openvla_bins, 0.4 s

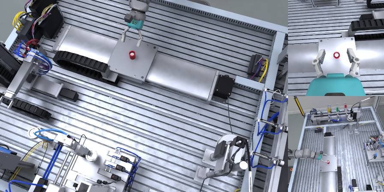R -55 -218 1037, -26 90 35, -93 -33 15, 55. Camera 1877, -3 -35 -94

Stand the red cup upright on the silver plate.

128 128 128 130 129 128 201
